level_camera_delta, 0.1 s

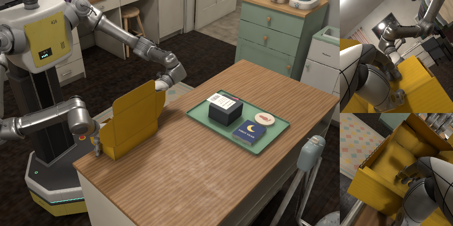R -268 964 1009, 1 100 0, 68 -1 73, 104, tips 9 -10 133, 25 113 135, 6 112 135, -12 113 132. L -132 887 1177, -43 77 -47, 52 64 56, 26, tips 17 -36 130, 24 -76 134, 6 -81 134, -11 -88 132. Base. Camera 1822, -1 62 79, 100 1 0

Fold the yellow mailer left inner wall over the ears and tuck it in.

R500514500496501506499t500500500i500500500m496508500r500500500 L505507496503499497491t498504501i501502500m500504501r500506500
